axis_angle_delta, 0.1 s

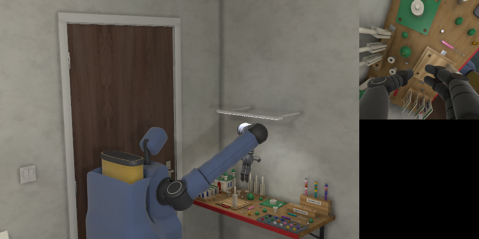R 839 -119 168, -4 11 -99, -92 -40 0, 24, tips 0 -24 176, 15 23 178, -15 23 178. Base. Camera -1581 -1869 1049, 71 69 -16, 70 -72 -1

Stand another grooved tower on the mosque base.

position: 3.0 1.0 0.3; rotation: 0.00 0.00 -1.00 17.0; gripper: 2.5; thumb: 0.0 0.1 0.0; index: 0.0 0.0 0.0; middle: 0.0 0.0 0.0
base: 0.0 0.0 0.0
